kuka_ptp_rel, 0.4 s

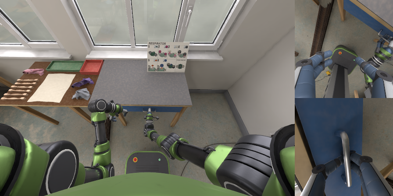R joints -39 16 23 -138 -72 -25, 562 -20 666, 88 -2 -48, -48 1 -88, 0, tips 0 0 140, 12 0 145, -12 1 144. L joints 9 -10 129 40 -103 119, 398 203 882, 1 0 -100, 40 -92 0, 56, tips 0 37 145, 12 -36 147, -12 -36 146. Torso joints 609. Base. Head 0 57. Camera 102 1 1601, 54 0 -84, 0 -100 0

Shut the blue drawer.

R: PTP_REL {A1 -0.32, A2 -1.14, A3 2.19, A4 0.53, A5 0.63, A6 -0.89}
R: SET_thumb({thumb_x 0.0, thumb_y -11.7, thumb_z 6.0})
R: SET_index({index_x 0.0, index_y 10.2, index_z 5.5})
R: SET_middle({middle_x 0.0, middle_y 9.7, middle_z 5.4})
L: GRIP(56.0)
